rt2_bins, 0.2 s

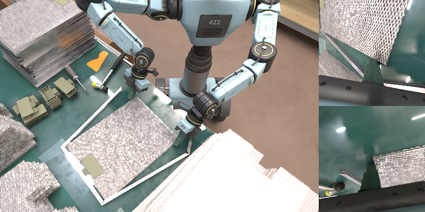R 368 -380 17, 29 -35 -89, 76 65 -1, 0. L 596 -182 19, 40 -45 -80, -52 61 -60, 0. Camera 920 -262 842, -52 1 -86, 2 100 0

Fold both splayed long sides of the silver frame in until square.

0 128 124 127 128 128 128 251 127 125 128 128 128 128 255
